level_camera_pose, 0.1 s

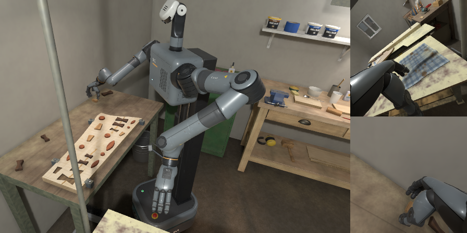R -517 811 1435, 0 100 -1, -93 1 36, 53, tips 16 12 124, 27 82 125, 6 81 125, -13 40 67. L 19 741 557, 0 100 0, 13 0 99, 96, tips 17 13 122, 29 -106 123, 6 -107 125, -18 -107 121. Base. Camera 1725, 6 54 84, 99 -11 0
R371703609500600499407501536053t500500500i500500500m500500500r500500500 L505685389500600500513500599096t500500500i500500500m500500500r500500500 B500500500

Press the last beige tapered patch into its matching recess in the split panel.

R368706618500600500407500538053t500501500i500499500
